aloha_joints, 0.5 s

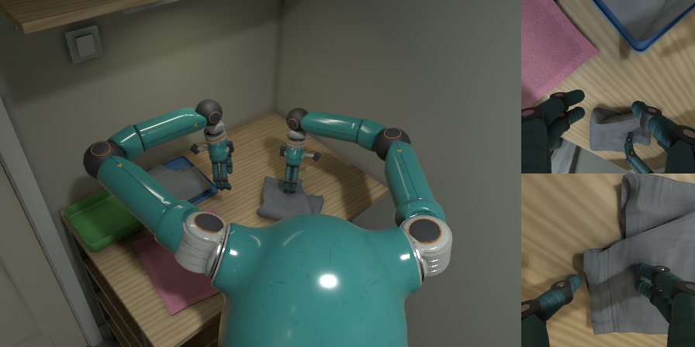R joints 116 31 -89 65 107 -83 -114, 552 0 827, -15 1 -99, -98 16 15, 64, tips 0 -41 145, 12 40 147, -12 40 146. L joints 100 80 -63 112 -74 84 48, 467 206 922, -3 -20 -98, 99 -14 0, 56, tips 0 37 145, 12 -36 147, -12 -36 147. Torso joints 394. Base. Camera -494 146 1820, 74 -3 -67, 0 -100 4
[1.754, 1.393, -1.108, 1.957, -1.286, 1.466, 0.844, 0.44, 0.000, 0.037, 0.145, 0.012, -0.036, 0.147, -0.012, -0.036, 0.147, 2.029, 0.540, -1.552, 1.143, 1.866, -1.442, -1.981, 0.51, 0.000, -0.041, 0.145, 0.012, 0.040, 0.147, -0.012, 0.040, 0.146, 0.394, 0.000, 0.000, 0.000]

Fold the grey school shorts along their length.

[1.754, 1.393, -1.108, 1.957, -1.286, 1.466, 0.844, 0.45, 0.000, 0.037, 0.145, 0.012, -0.036, 0.146, -0.012, -0.037, 0.147, 2.042, 0.563, -1.564, 1.203, 1.813, -1.399, -1.938, 0.51, 0.000, -0.042, 0.145, 0.012, 0.040, 0.147, -0.012, 0.040, 0.147, 0.394, 0.000, 0.000, 0.000]
